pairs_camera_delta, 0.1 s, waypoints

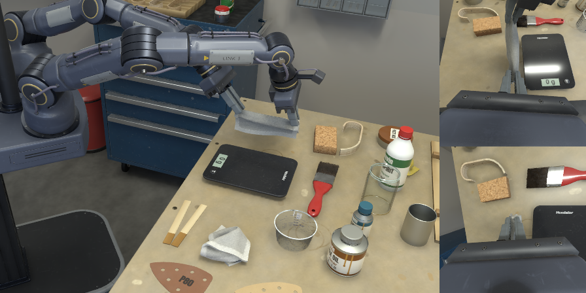R 199 -72 1275, 28 69 67, -26 73 -64, 8. L 52 -106 1319, 58 78 22, -43 53 -73, 8. Camera 1657, 4 -83 -56

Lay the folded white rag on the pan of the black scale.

R: position x=-6 y=+48 z=-14 rotation rx=-0.3 ry=+0.1 rz=+0.4 grip=-2 | L: position x=-7 y=+49 z=-14 rotation rx=+0.4 ry=-0.7 rz=+0.8 grip=-1
